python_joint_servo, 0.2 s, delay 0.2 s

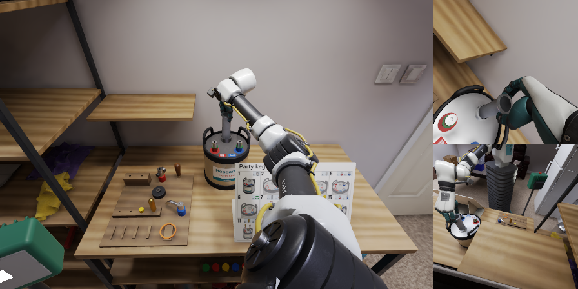R joints 27 64 65 42 -66 15, 435 -745 316, 1 -8 -100, 79 -61 6, 34, tips 15 22 124, 24 72 126, 7 71 125, -10 42 58, -22 41 52. Torso joints 436. Base. Head -56 38. Camera 40 -79 772, 44 -65 -62, -83 -56 0
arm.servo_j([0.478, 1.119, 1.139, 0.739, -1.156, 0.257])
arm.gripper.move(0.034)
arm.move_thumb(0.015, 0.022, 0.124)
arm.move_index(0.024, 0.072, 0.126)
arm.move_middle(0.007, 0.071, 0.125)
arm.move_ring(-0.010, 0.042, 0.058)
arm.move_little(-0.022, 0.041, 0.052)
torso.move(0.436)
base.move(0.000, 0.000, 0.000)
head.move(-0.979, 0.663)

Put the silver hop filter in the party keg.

arm.servo_j([0.455, 1.114, 1.138, 0.739, -1.133, 0.265])
arm.gripper.move(0.019)
arm.move_thumb(0.014, 0.027, 0.123)
arm.move_index(0.023, 0.067, 0.125)
arm.move_middle(0.006, 0.068, 0.124)
arm.move_ring(-0.010, 0.043, 0.057)
arm.move_little(-0.022, 0.042, 0.052)
